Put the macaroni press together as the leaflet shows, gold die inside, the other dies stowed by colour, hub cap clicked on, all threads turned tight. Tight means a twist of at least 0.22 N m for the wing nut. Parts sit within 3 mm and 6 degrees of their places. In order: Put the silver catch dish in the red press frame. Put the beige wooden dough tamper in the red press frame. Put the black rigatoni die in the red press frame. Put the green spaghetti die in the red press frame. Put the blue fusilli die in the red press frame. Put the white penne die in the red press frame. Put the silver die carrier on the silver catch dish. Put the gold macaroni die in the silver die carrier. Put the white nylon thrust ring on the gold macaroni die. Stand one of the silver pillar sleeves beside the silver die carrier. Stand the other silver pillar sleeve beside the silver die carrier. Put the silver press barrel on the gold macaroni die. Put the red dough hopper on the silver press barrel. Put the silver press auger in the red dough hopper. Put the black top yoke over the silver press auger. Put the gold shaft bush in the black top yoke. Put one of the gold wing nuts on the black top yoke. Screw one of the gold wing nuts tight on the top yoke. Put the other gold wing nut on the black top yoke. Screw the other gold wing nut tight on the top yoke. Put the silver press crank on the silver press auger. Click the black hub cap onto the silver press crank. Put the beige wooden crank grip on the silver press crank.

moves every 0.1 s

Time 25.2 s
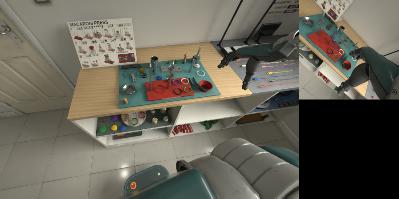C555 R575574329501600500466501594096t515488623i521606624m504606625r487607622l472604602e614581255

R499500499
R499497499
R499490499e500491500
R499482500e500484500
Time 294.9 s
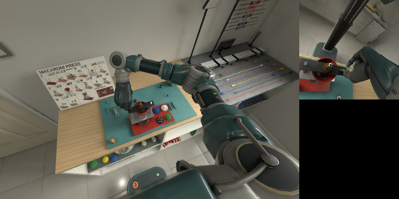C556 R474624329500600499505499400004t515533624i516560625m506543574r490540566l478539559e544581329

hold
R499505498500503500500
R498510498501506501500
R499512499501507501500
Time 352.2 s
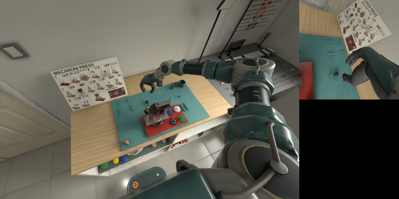C556 R496648371498600494404500528031t515523624i523569625m506570626r490540566l479539559e580567320

R494553511505473499500
R496552507505477499500e466537505
R497549503504485500500e470532502
R499541501502493500500
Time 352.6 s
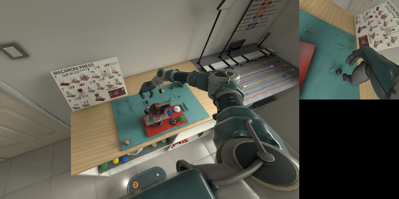C556 R494670374499600498400499500031t515523624i523569625m506570626r490540566l479539559e567582322

R500529499
R500516499
R499506499
R499501499501500500500
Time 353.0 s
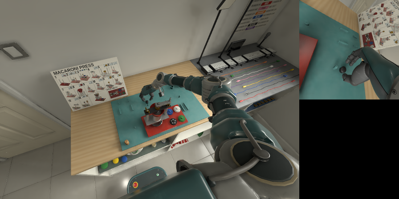C556 R494676374499600499400499499031t515523624i523569625m506570626r490540566l479539559e562588322

R499499498
hold
R500501499t500502500i500499500m500498499
R499506498t500507499i500497500m500496499r500501499l500500499
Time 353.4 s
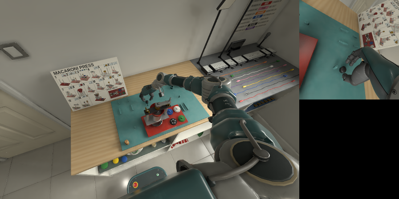C556 R494677374499600499400499499029t515525624i523569625m506569625r490540566l479539559e562588322

R499511497t500501500i500499500m500499500r500501500l501500500
R499514498r500500501
R499513499t500498500l500500501
R499509499
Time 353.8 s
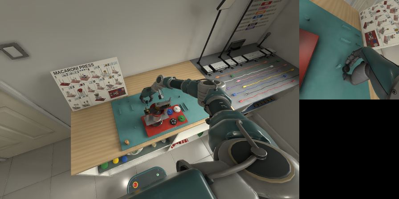C556 R494683374499600499400499499028t515526624i523568625m506568625r490540566l479539560e559592321

hold
R500500499
Rt500501500i500498500m500498500
Rt500504500i500495500m500495500
